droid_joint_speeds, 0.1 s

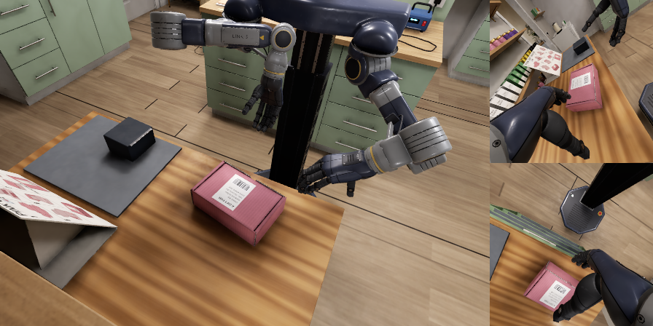R joints 12 109 -77 119 96 -100 -63, 342 -40 1068, 81 -13 -57, -57 10 -82, 96, tips 15 -12 123, 21 105 124, 4 106 125, -13 106 122, -28 104 102. L joints 50 69 -45 84 94 -102 -45, 486 229 1063, 2 -9 -100, -25 96 -9, 96, tips 15 12 123, 21 -106 124, 4 -106 125, -12 -106 122, -27 -101 104. Torso joints 566. Base. Camera 972 226 1609, -62 -28 -73, -44 90 4

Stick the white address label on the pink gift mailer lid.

[0.07, 0.01, 0.07, 0.07, 0.04, -0.03, 0.01, 0.00, 0.000, 0.000, 0.000, 0.000, 0.000, 0.000, 0.000, 0.000, 0.000, 0.000, 0.000, 0.000, 0.000, 0.000, 0.000, 0.06, 0.06, -0.03, -0.05, 0.07, 0.00, -0.05, 0.00, 0.000, 0.000, 0.000, 0.000, 0.000, 0.000, 0.000, 0.000, 0.000, 0.000, 0.000, 0.000, 0.000, 0.000, 0.000, 0.003, 0.000, 0.000, 0.00]
